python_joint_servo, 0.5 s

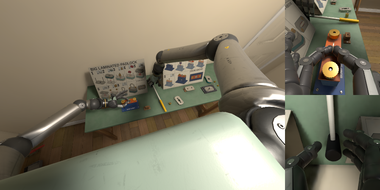R joints 88 36 -122 80 -51 -2 41, 608 -267 916, 15 2 -99, -9 100 0, 42, tips 0 -31 145, 23 29 146, 0 29 146, -23 28 146. L joints 40 41 -73 88 -30 26 119, 482 -5 953, 3 -94 -34, -100 -2 -4, 0, tips 0 8 144, 23 -77 146, 0 -5 146, -23 -77 146. Torso joints 889. Base. Head -16 58. Camera 122 -20 1601, 50 -15 -85, -28 -96 0
right.servo_j([1.532, 0.621, -2.122, 1.401, -0.884, -0.038, 0.717])
right.gripper.move(0.042)
right.move_thumb(0.000, -0.031, 0.145)
right.move_index(0.023, 0.029, 0.146)
right.move_middle(0.000, 0.029, 0.146)
right.move_ring(-0.023, 0.028, 0.146)
left.servo_j([0.691, 0.721, -1.274, 1.532, -0.521, 0.452, 2.086])
left.gripper.move(0.000)
left.move_thumb(0.000, 0.008, 0.144)
left.move_index(0.023, -0.077, 0.146)
left.move_middle(0.000, -0.005, 0.146)
left.move_ring(-0.023, -0.077, 0.146)
torso.move(0.889)
base.move(0.000, 0.000, 0.000)
head.move(-0.286, 1.021)

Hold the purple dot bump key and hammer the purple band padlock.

right.servo_j([1.526, 0.581, -2.114, 1.327, -0.888, -0.008, 0.695])
right.gripper.move(0.040)
right.move_thumb(0.000, -0.029, 0.145)
right.move_index(0.023, 0.027, 0.146)
right.move_middle(0.000, 0.028, 0.146)
right.move_ring(-0.023, 0.026, 0.146)
left.servo_j([0.691, 0.722, -1.274, 1.534, -0.521, 0.452, 2.085])
left.move_thumb(0.000, -0.003, 0.139)
left.move_index(0.023, -0.078, 0.145)
left.move_middle(0.000, 0.016, 0.135)
left.move_ring(-0.023, -0.077, 0.145)
head.move(-0.284, 1.019)
